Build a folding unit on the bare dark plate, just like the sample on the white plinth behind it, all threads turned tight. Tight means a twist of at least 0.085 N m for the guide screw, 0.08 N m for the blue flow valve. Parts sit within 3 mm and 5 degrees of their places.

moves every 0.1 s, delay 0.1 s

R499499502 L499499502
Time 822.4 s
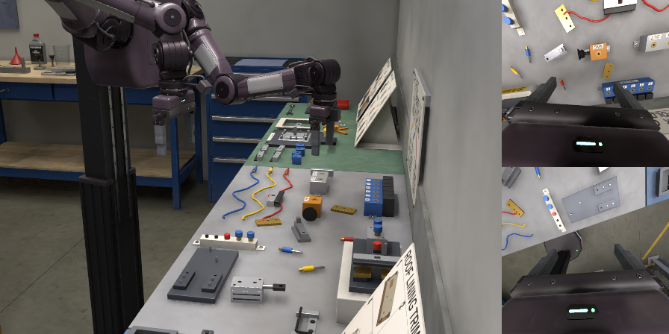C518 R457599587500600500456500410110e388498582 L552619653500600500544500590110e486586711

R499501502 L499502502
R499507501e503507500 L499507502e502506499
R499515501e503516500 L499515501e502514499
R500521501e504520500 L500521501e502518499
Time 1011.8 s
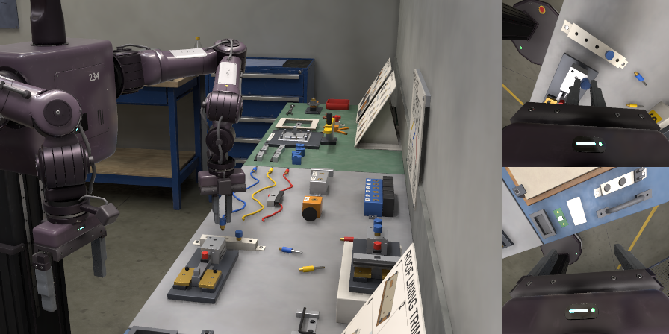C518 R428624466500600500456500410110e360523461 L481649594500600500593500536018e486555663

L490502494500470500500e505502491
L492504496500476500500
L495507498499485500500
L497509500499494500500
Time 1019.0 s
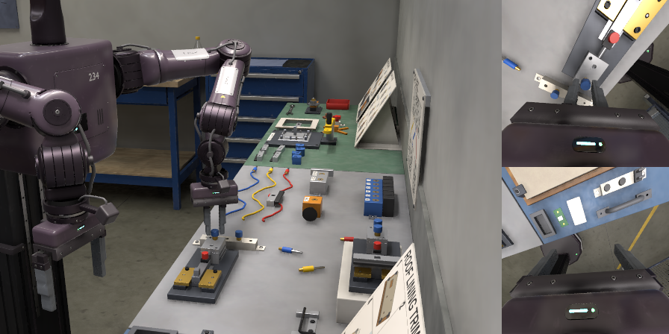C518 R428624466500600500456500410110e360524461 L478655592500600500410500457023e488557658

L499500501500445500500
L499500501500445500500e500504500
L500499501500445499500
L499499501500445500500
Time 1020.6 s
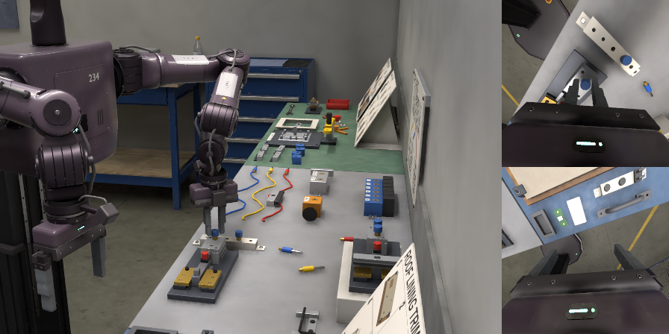C518 R428624466500600500456500410110e360524461 L478655592500600500589500546023e487562660

L499499501500497500500
hold
L499499501500500500477
Le501497497
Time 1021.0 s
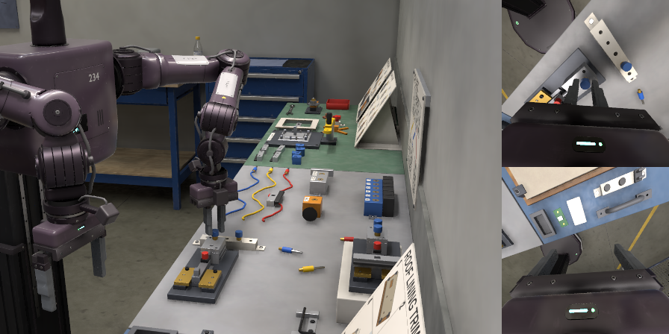C518 R428624466500600500456500410110e360524461 L478655592500600500586500552023e487562661

hold
hold
L500500501500502500500
L500500501500508500500
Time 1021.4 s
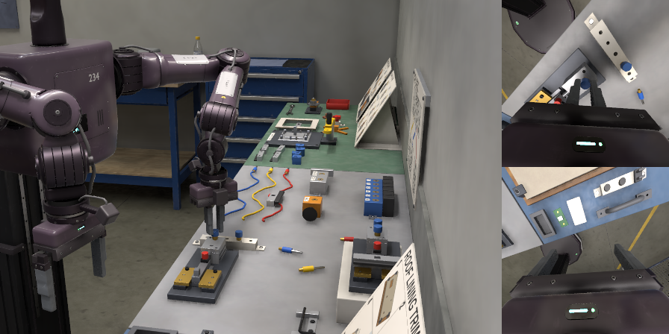C518 R428624466500600500456500410110e360524461 L478655592500600500586500551018e487561660

L500501501500517500500
L499501501500533500500
L499501501500547500500e502495499
L499501501500554500500
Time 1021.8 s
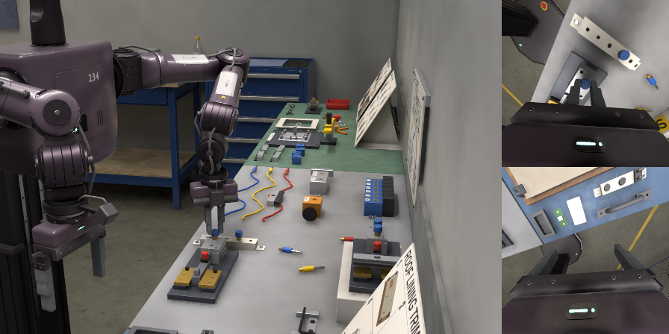C518 R428624466500600500456500410110e360524461 L478655592500600500599500516017e487561660

L499501501500555500500
L499501501500555500500
L500500501500555500500e501493497
L500500501500555500500
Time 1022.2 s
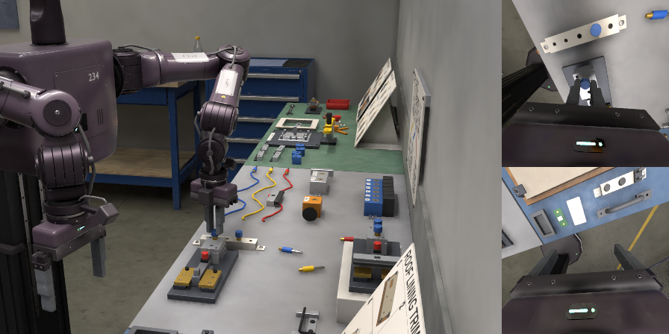C518 R428624466500600500456500410110e360524461 L478655592500600500571500430018e488558659

L500500501500555500500
L500500501500554500500
L500500501500555500500e502493495
L500500501500555500500
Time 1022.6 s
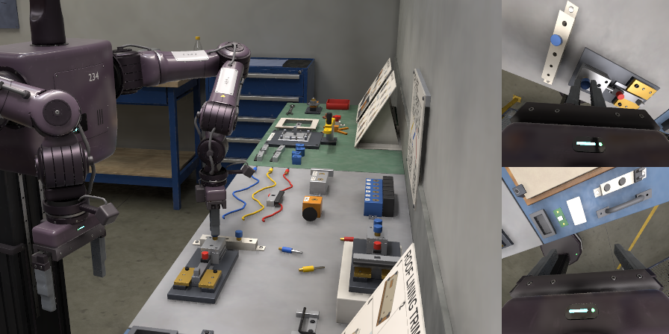C518 R428624466500600500456500410110e360524461 L478655592500600500496500400018e488556658

L500500501500555500500
L500500501499554500500
L500500501499554500500e501492495
L500500501500555499500
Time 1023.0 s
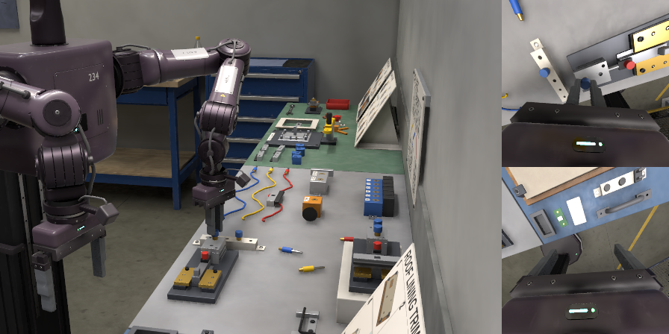C518 R428624466500600500456500410110e360524461 L478655592499600500431500428018e488555658

L500500501500555499500
L500500501500555500500
L500500500500555500500
L499500500500555500500e502493495
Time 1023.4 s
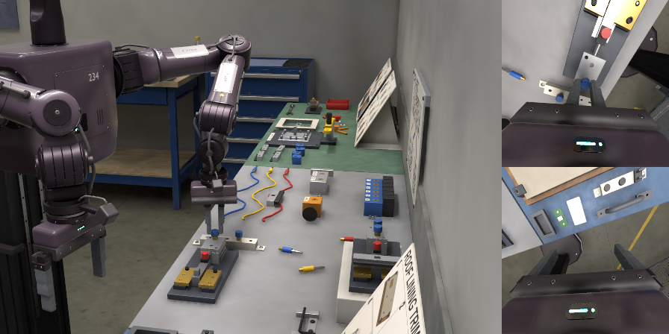C518 R428624466500600500456500410110e360524461 L478655592500600500401500514018e489552656

L500500500499554500500e500499499
L500500501500554500500
L500500501500555500500
L500500501500555500500
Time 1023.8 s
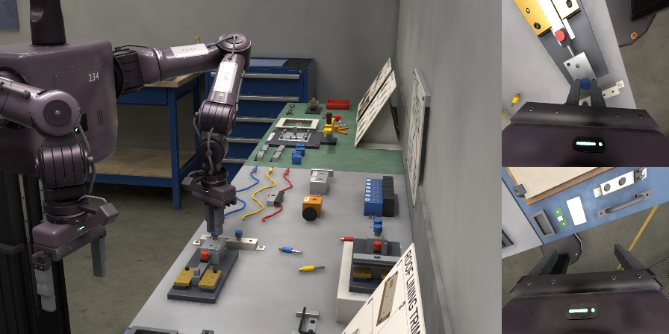C518 R428624466500600500456500410110e360524461 L478655592500600500435500576018e489551656

L500500501500551500500
L500500501500532500500
hold
hold
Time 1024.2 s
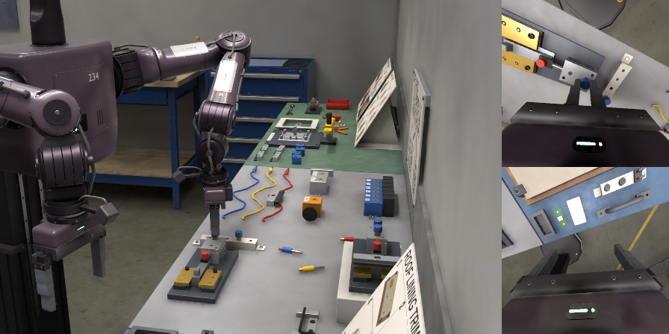C518 R428624466500600500456500410110e360524461 L478655592500600500489500599018e489549655

hold
L499500501500500500510
L499500501500500500506
hold
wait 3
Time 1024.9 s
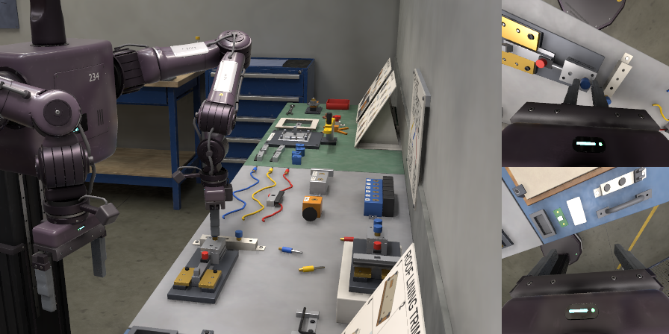C518 R428624466500600500456500410110e360524461 L478655592500600500489500599023e489549655

L500499501500488500500
L500499501500467500500
L499500501500453500500
L499500500500449500500
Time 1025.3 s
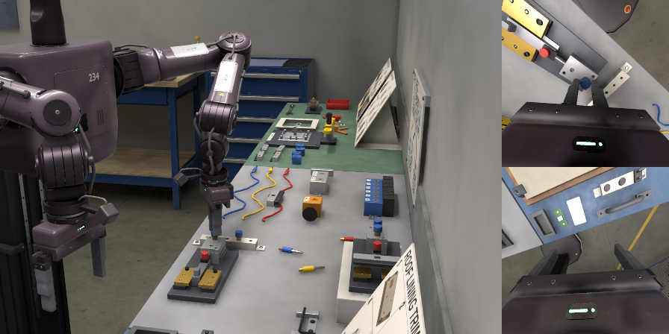C518 R428624466500600500456500410110e360524461 L478655592500600500449500586023e489551656

L499500501500448500500e500503501
L499500501500448500500
L499499501500448499500
L499499501500448499500
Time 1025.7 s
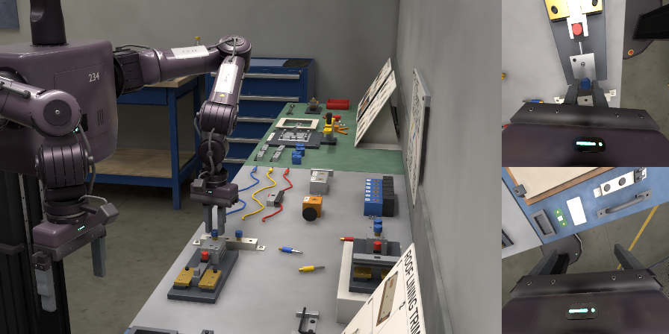C518 R428624466500600500456500410110e360524461 L478655592500600500406500534023e488553657

L499500501500448500500
L500500500500448500500e500505501
L500500501500448500500
L499499501500449500500e500503500
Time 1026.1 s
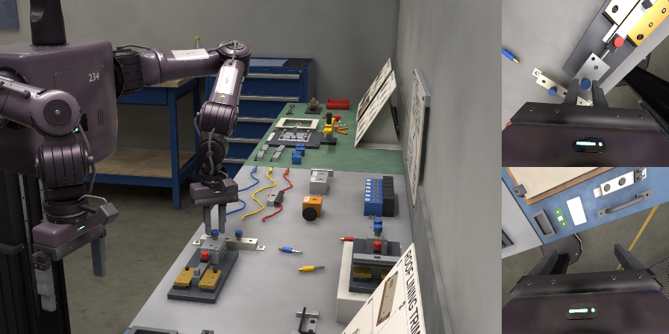C518 R428624466500600500456500410110e360524461 L478655592500600500415500448023e488556659

L499500501500449500500
L499499500500448500500
L499500501500448500500
L499500501500448500500e501502499
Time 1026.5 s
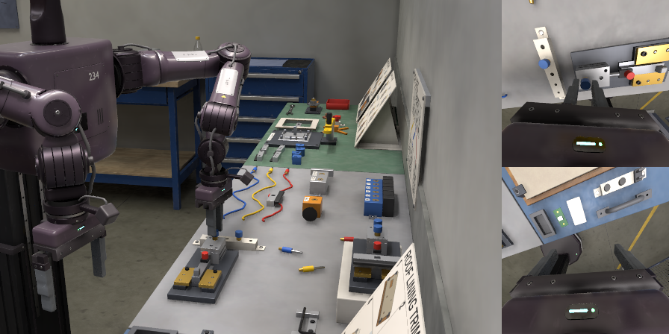C518 R428624466500600500456500410110e360523461 L478655592500600500477500403023e488558660

L499500501500448500500
L499499500500448500500
L499499501500448500500
L500499501500448500500
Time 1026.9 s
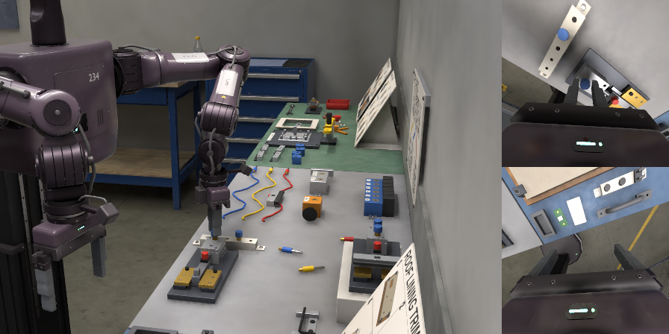C518 R428624466500600500456500410110e360524461 L478655592500600500553500415023e487560660

L499500501500449500500e500503499
L499500501500448500500
L499499501500448500500e500502498
L499500501500448500500e502494496
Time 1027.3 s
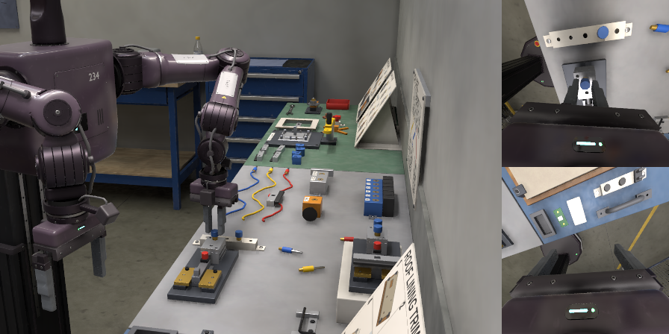C518 R428624466500600500456500410110e360524461 L478655592500600500598500478023e487561661

L499500501500448500500
L500499500500448500500
L499499501500460501500
L499499501500481500500
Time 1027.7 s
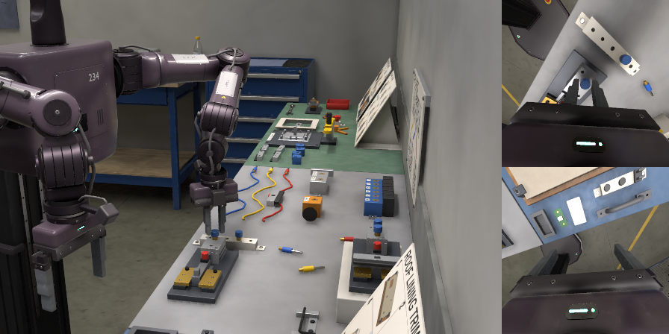C518 R428624466500600500456500410110e360524461 L478655592500600500588500548023e487561661

hold
L499500501
L499500501500500500476
hold
hold
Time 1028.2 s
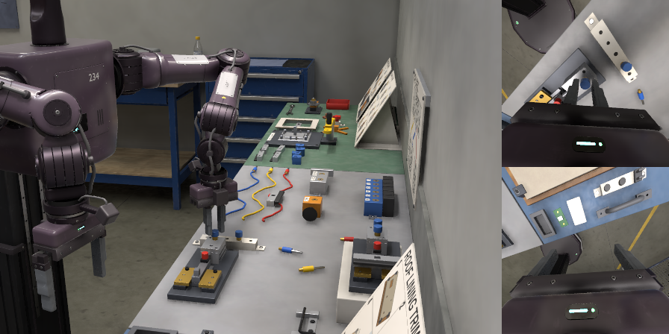C518 R428624466500600500456500410110e360524461 L478655592500600500585500552023e487562660

hold
hold
hold
L500500501500505500500e501497497
L500500501500512500500e501497496
